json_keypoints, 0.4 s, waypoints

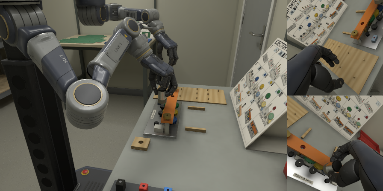R 438 -35 122, 0 0 -100, 100 0 0, 21, tips 15 29 124, 24 64 125, 6 66 125, -10 43 56, -22 42 51. L 407 270 137, 0 -1 -100, -87 50 0, 37, tips 14 -21 125, 24 -73 126, 6 -73 125, -10 -40 66, -22 -39 59. Base. Camera 545 -718 426, -22 88 -42, 97 24 -2
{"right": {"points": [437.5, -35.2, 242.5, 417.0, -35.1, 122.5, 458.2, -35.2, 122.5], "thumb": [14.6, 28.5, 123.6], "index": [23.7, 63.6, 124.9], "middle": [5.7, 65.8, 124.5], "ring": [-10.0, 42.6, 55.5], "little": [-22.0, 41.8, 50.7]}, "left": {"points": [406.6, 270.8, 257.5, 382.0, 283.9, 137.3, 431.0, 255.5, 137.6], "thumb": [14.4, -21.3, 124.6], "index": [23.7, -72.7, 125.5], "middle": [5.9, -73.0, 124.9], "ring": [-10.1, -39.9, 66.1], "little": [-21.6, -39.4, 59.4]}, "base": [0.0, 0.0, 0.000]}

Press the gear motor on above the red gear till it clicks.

{"right": {"points": [459.7, 51.8, 242.8, 447.1, 52.2, 122.8, 473.6, 52.2, 122.9], "thumb": [16.0, 45.2, 118.5], "index": [22.1, 54.0, 122.0], "middle": [5.4, 57.2, 121.6], "ring": [-10.5, 42.1, 55.8], "little": [-21.6, 41.8, 50.6]}, "left": {"points": [406.6, 271.4, 257.4, 382.1, 284.4, 137.3, 431.1, 256.1, 137.6], "thumb": [14.6, -21.4, 124.7], "index": [23.7, -72.6, 125.5], "middle": [6.0, -72.8, 124.9], "ring": [-10.2, -39.8, 66.1], "little": [-21.4, -39.5, 59.4]}, "base": [0.0, 0.1, 0.000]}
